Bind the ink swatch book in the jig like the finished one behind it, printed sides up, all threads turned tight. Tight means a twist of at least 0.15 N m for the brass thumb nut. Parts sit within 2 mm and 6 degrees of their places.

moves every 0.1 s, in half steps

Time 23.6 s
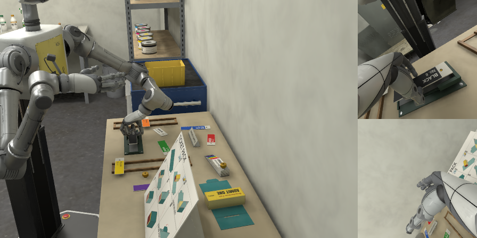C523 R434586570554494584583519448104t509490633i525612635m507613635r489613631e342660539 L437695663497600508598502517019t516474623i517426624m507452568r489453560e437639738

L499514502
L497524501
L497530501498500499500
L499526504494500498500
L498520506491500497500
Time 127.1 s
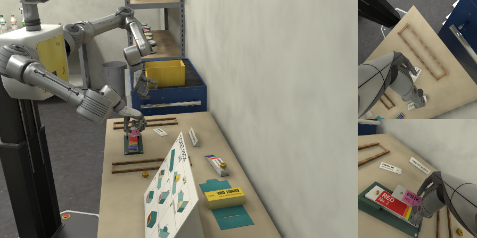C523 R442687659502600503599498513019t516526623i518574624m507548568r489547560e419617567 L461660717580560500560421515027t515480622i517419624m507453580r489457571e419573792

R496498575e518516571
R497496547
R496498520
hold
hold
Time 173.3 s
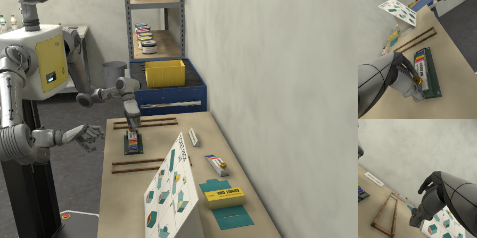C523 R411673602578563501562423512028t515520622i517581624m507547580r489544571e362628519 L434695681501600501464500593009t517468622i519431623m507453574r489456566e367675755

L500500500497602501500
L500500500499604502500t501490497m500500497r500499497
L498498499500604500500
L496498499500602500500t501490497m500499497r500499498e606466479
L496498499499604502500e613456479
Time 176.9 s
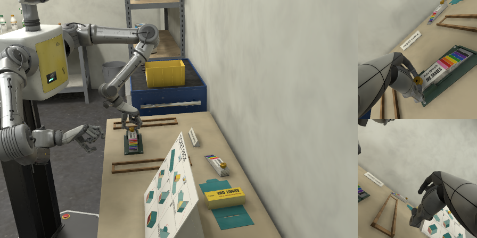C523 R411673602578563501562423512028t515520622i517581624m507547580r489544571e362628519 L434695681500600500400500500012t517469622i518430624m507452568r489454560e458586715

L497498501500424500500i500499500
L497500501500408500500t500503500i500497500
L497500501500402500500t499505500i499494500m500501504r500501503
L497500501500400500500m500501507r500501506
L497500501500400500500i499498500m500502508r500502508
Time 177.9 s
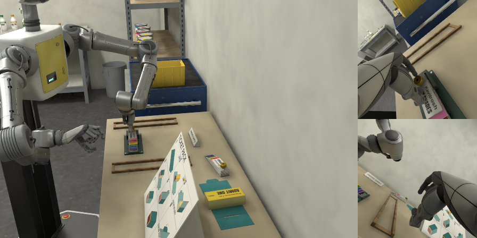C523 R411673601578563501562423512028t515520622i517581624m507547580r489544571e362628519 L433695680500600500519500402020t516475622i517424624m507453579r490457571e455607725

L501500503498400499500e485524558
L499500502497398501500
L499500502497398501500
L499500502498400499500
L501500504498400499500e463530585
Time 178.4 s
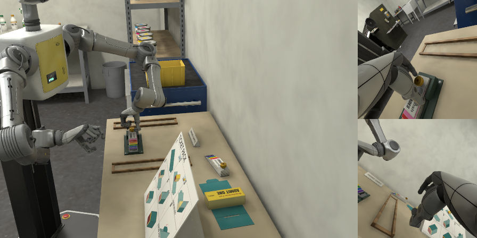C523 R411673602578563501562423512028t515520622i517581624m507547580r489544571e362628519 L434695680500600500590500456020t516475622i517424624m507453580r490457571e449613741

L501500504498398499500
L499500504498398499500
L499500502498398499500
L499500502498398499500
L499500504498398499500
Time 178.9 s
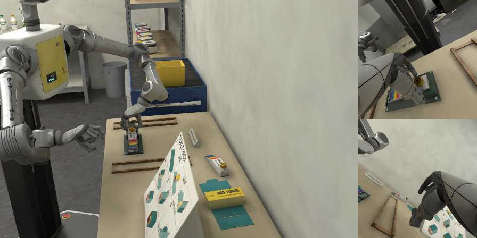C523 R411673602578563501562423512028t515520622i517581624m507547580r489544571e362628519 L434695680499600501589500545020t516475622i517424624m507453580r490457571e438618764

L499500504499400497500
L497500503499398497500
L497498501499400497500
L496498501497406497500
L494498500497414497500e474480533
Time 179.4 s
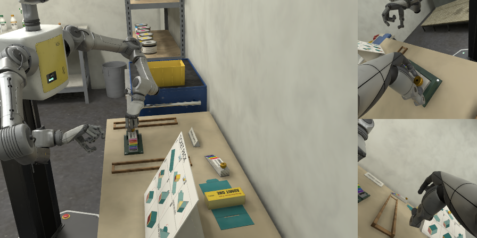C523 R411673602578563501562423512028t515520622i517581624m507547580r489544571e362628519 L435696681499600501520499598020t516475622i517424624m507453580r490457571e426613781

L494498498496430499500e468508527
L496496499498450499500e466528520
L495498496498464499500e453558516
L496498494499470497500e415606514
L496498499501472498500e383644503
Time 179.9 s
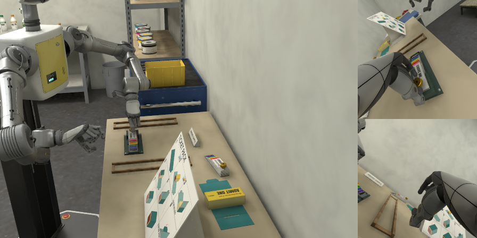C523 R411673602578563501562423512028t515520622i517581624m507547580r489544571e362628519 L434695680499600499475501597020t516475622i517424624m507453580r490457571e413624787

L499498504501470498500e370648486
L497500503501468498500e375638464
L498500499501458498500e349656422
L499498497501442498500e320670370
L497498501503436499500e327646343
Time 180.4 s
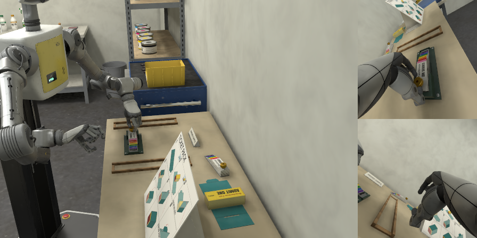C523 R411673602578563501562423512028t515520622i517581624m507547580r489544571e362628519 L435695681499600498442501582020t516475622i517424624m507453580r490457571e375664772

L495500503504448499500e374594361
L496500501503466499500e425550403
L498498499503484499500
hold
hold
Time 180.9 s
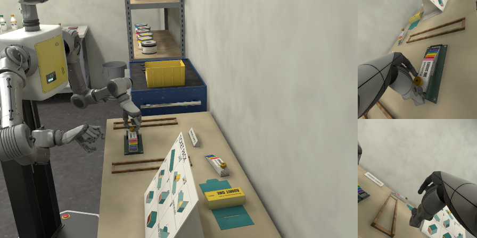C523 R411673602578563501562423512028t515520622i517581624m507547580r489544571e362628519 L434695681499600500422500562020t516475622i517424624m507453580r490457571e357677752

hold
L497500497t500498500i500503500e494504487
Lt501495500i501505500e488506479
Li501505500
Lt501496500i501505500
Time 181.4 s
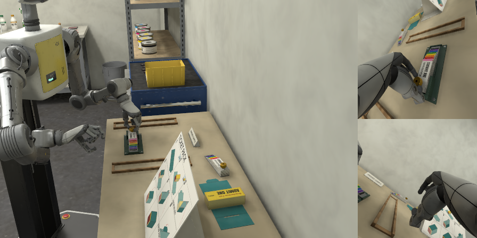C523 R411673602578563501562423512028t515520622i517581624m507547580r489544571e362628519 L434696681499600500422500563014t516471622i518428624m507453580r490457571e355677749

L499500502t500496500i500505500
Lt500501500i500505500
Lt500498500i500502499
L497498501500502500500t500494498i501505497m500500497r500499498
L499500502500514500500t501490497i502508495r500500497e502504494
L499500502500528500500t501490497i502509496m500500496r500500497e506506489
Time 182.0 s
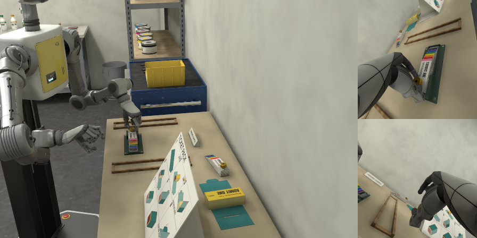C523 R411673602578563501562423512028t515520622i517581624m507547580r489544571e362628519 L434696681499600500425500566010t517469622i518432623m507453578r489456569e356678749

L499498502500552500500t500490498m500500497r500500497e530498510
L498498499498576499500t500492499i501507498m500500497r500500497
L500498500498592499500t500494499i500506498m500500497r500500497
L500500500500598500500t500493498i501508497m500500497r500500497e615458560
L500500500500602500500t500491498i501509497m500500497r500499497
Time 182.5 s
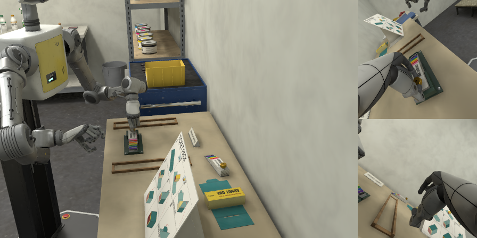C523 R411673602578563501562423512028t515520622i517581624m507547580r489544571e362628519 L434696681500600501491500600010t517469622i518432623m507453572r490456564e373672758

L500500500499604502500t501491498m500500497r500499497
L498498499499604502500t500491498m500500497
L498498499499604502500t500491497m500499498r500499498
L499500497499602502500t500490497m500499498e611456478
L499500497500602500500t500490497m500499499r499499499e622436482
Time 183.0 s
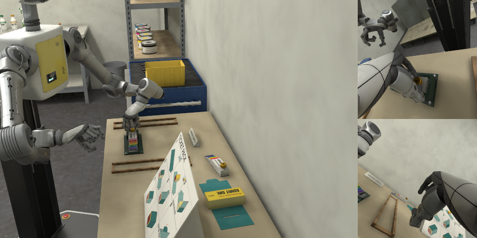C523 R411673602578563501562423512028t515520622i517581624m507547580r489544571e362628519 L434696680500600499574501568010t516469622i518433623m507452568r489455561e401662759

L497498497500604500500t500490498m500499499r499499499e633412486
L497498497502604501500t500490498e640394477
L499500497502604501500t500490498e629396461
L499500497502602501500t500490497e613398445
L496498499500602500500t500490497e599402432
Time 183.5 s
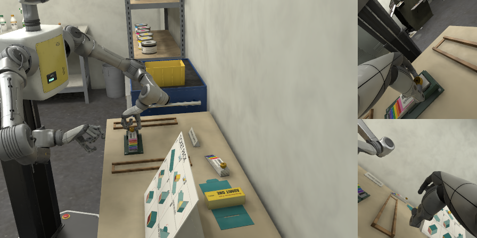C523 R411673602578563501562423512028t515520622i517581624m507547580r489544571e362628519 L434696680500600499598500482011t517468622i518432623m507451568r488454560e433638752

L496500499500604500500t500491497e589402422
L496500499500604500500t500491497e579406417
L496498499502602501500t500491498e563416413
L496498499503602499500t500491498e547430417
L496500501501604498500t500491498e534442423
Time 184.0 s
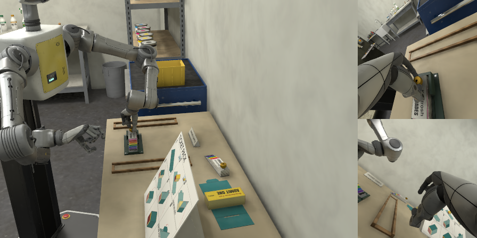C523 R411673602578563501562423512028t515520622i517581624m507547580r489544571e362628519 L434696681500600499545499411010t517468622i518431624m507451568r488454560e451615733

L496500501500604500500t500492498e529438425
L496500501500606500500t500492498
L497500501501606498500t500492498
L497500501501604498500t500492498i502510496
L497500501501602498500t500492498
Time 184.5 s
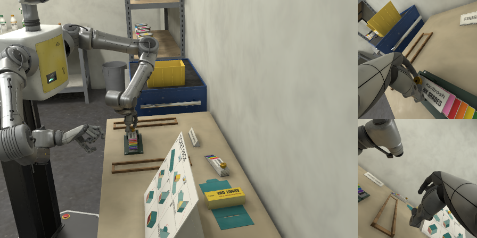C523 R411673601578563501562423512028t515520622i517581624m507547580r489544571e362628519 L434696681499600499455499411010t517468622i518431623m507451568r488454560e456602719

L495500503501604498500t500492497e508454463
L495500503500604500500t500491497
L497500503500602500500t500492498
L497500503500596500500t500492498e504458501
L497500503498588499500t500492498
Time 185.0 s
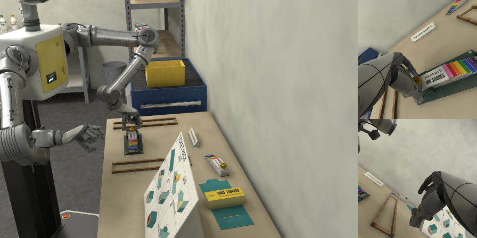C523 R411673601578563501562423512028t515520622i517581624m507547580r489544571e362628519 L434696681499600500404500471010t517468622i519432623m507451568r488454560e458590714

L497500503498568499500t500492498
L495500503498544499500t500491498
L495498503500522500500t500491498
Lt500491498
L497500503t500492498
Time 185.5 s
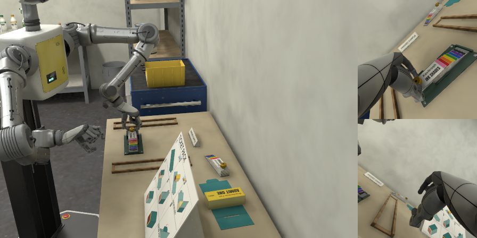C523 R411673601578563501562423512028t515520622i517581624m507547580r489544571e362628519 L434696681500600500400500506010t517468622i519432623m507451568r488454560e458584714

Lt500493498i501508497
Lt500494498i501507497
Lt500498499i500502499
L497498503498498499500t500501500i500501500
L497498501498488499500i501500500
L497498501500472500500t500501500i501500500
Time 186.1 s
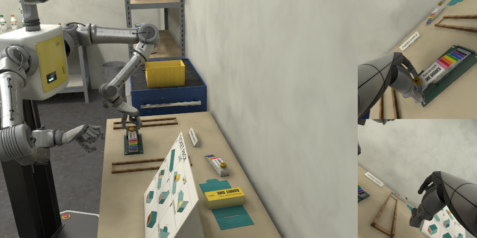C523 R411673601578563501562423512028t515520622i517581624m507547580r489544571e362628519 L434696681500600499400500503012t516469622i518430624m507451568r488454560e458585714

L497498501500446500500t500501500i500499500
L497500501500424500500t499503500i499498499
L497500501500410500500t499505500i498494499m500501504r500501503
L497500501500402500500i498494499m500501506r500501506e494550506
L497500501500398500500i499496500m500500506r500501507
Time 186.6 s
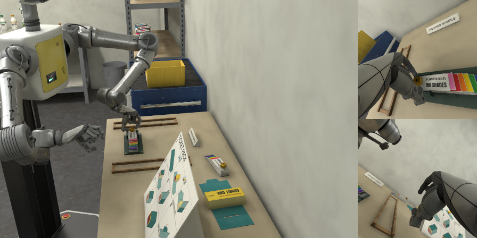C523 R411673602578563501562423512028t515520622i517581624m507547580r489544571e362628519 L434696681500600499427500432020t516474622i517423623m507452572r489455564e457596716

L498500499500398500500i500500501m500500507r501501506
L499500502499400502500m500500506r501501505
L499500502499400502500i500501500m500501505r500501504
L499500502500400500500
L499500502500400500500
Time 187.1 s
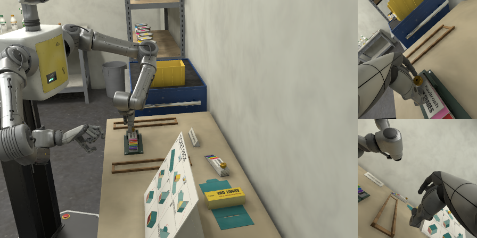C523 R411673602578563501562423512028t515520622i517581624m507547580r489544571e362628519 L434696680500600500510500400020t516475622i517424623m507453580r489456571e455608724

L497500501499398502500
L499498502499398502500
L499500502498400499500
L499500502498400499500
L499500502498398499500
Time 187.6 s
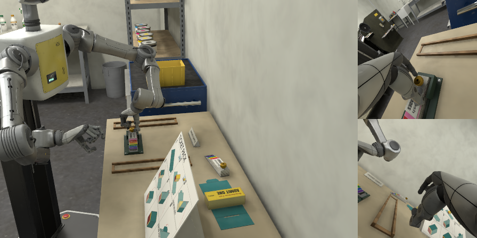C523 R411673602578563501562423512028t515520622i517581624m507547580r489544571e362628519 L434696680500600500585500448020t516475622i517424623m507453580r489456571e449616739

L501500503498400499500
L501500503498400499500
L499500502498398499500
L499500502498398499500
L497500503498398499500
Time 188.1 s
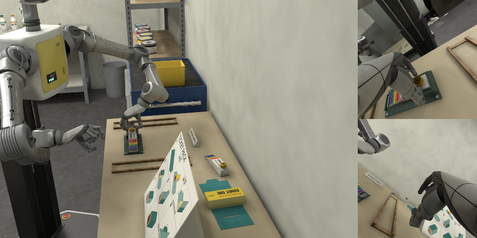C523 R411673602578563501562423512028t515520622i517581624m507547580r489544571e362628519 L434696680499600501593500536020t516475622i517424623m507453580r489456571e439620760

L497500501498398499500
L497500501498398499500
L499498502499400497500
L497498501499400497500
L496498501497404497500
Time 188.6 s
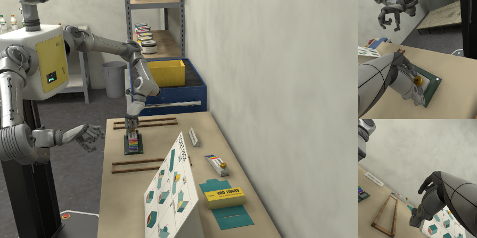C523 R411673602578563501562423512028t515520622i517581624m507547580r489544571e362628519 L435696681499600501527499596020t516475622i517424623m507453580r489456571e426618779

L494498500497410497500e466486539
L494496500499428497500e461514529
L494496498498446499500e451546521
L496498494498458499500e417598514
L497498495499462497500e374650498
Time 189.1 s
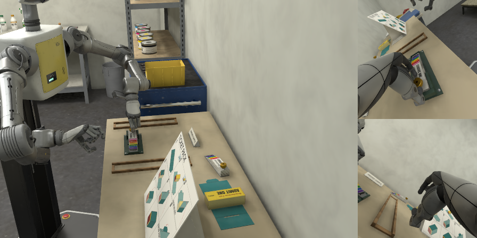C523 R411673602578563501562423512028t515520622i517581624m507547580r489544571e362628519 L434696680498600499472500596020t516475622i517424623m507453580r489456571e413626786

L497498501501460496500e346672474
L497498503501452496500e325684431
L497498501501440498500e308684379
L497500501503436499500e316658344
L497500501504446499500e361604354
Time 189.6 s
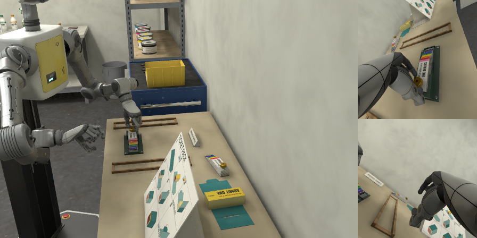C523 R411673602578563501562423512028t515520622i517581624m507547580r489544571e362628519 L434696681499600498431500572020t516475622i517424623m507453580r489456571e368669765

L498500499503462497500e413558393
L498498499503480497500
L498498499
hold
hold
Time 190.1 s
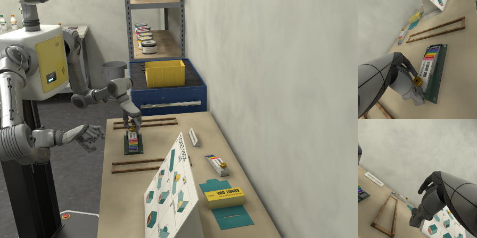C523 R411673602578563501562423512028t515520622i517581624m507547580r489544571e362628519 L434696681500600500422500563020t516475622i517424623m507453580r489456571e357677752

Lt500499500i500502500
Lt501496500i501505500e494504485
Le490506480
Lt501496500i501505500
Lt500496500i500504500
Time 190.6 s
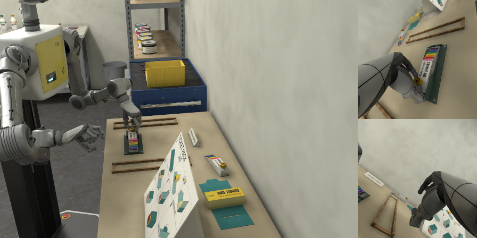C523 R411673602578563501562423512028t515520622i517581624m507547580r489544571e362628519 L434696681500600500422500563013t516471622i518430623m507453580r489456571e355678749

Lt501496500i500504500
Lt500501500i499500500
Lt500493498i501507497m500500498r500500499
Lt501486496i503514494m500500496r500500497
Lt501481494i503518491
Lt501482494m500500497r500500497
Lt501481494i503518492m500500497r500500497
Lt501481494m500500497r500500497
